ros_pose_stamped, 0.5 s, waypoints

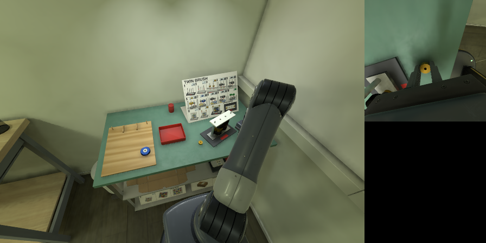R 419 -371 841, 0 0 -100, -94 -33 0, 25. Base. Head -16 46. Camera 19 130 1543, 67 -19 -72, -28 -96 0
pose: {position: {x: 0.4187, y: -0.3709, z: 0.8407}, orientation: {x: -0.815, y: 0.580, z: 0.002, w: 0.000}}
gripper: {position: 0.0253}
base: {forward: 0.0000, left: 0.0000, turn_left: 0.000}
head: {pan: -0.279, tilt: 0.802}

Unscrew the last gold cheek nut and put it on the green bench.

pose: {position: {x: 0.4191, y: -0.3706, z: 0.8347}, orientation: {x: -0.815, y: 0.580, z: 0.001, w: 0.000}}
gripper: {position: 0.0403}
head: {pan: -0.282, tilt: 0.801}
